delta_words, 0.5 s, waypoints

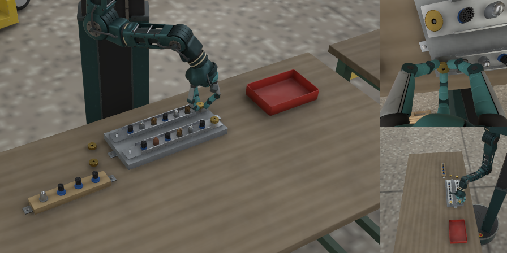R 76 1187 1592, 0 100 0, -99 0 13, 18, tips 0 -18 151, 14 8 151, -15 9 152. Base. Camera 1229, 2 63 78, 100 -4 0

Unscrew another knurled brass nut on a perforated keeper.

R up 1 ccw 56 close 15t500514494i484490491m517490490 B500500500
